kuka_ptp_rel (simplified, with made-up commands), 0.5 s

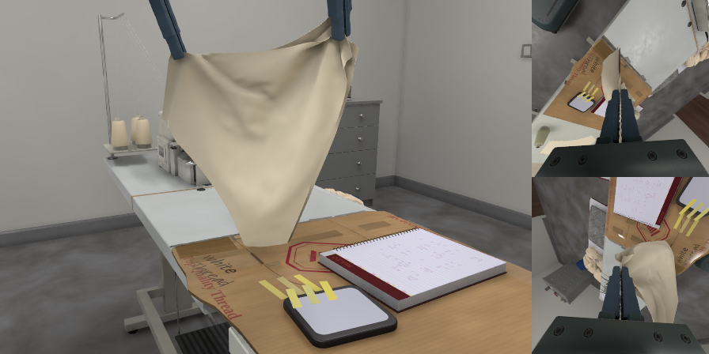R joints 14 81 86 31 -73 -121, 696 -206 389, 39 41 -82, -87 -11 -47, 2. L joints -29 2 21 -14 -74 -9, 504 -22 363, 35 7 -93, 60 75 28, 3. Torso joints 854. Camera 293 -759 335, 44 87 -24, 89 -45 0

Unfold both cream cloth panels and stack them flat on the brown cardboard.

R: PTP_REL {A1 11.33, A2 -19.6, A3 -19.7, A4 1.67, A5 -2.90, A6 -17.29}
R: GRIP(0.2)
L: PTP_REL {A1 -10.94, A2 2.2, A3 1.4, A4 -4.18, A5 -1.67, A6 1.99}
L: GRIP(0.0)
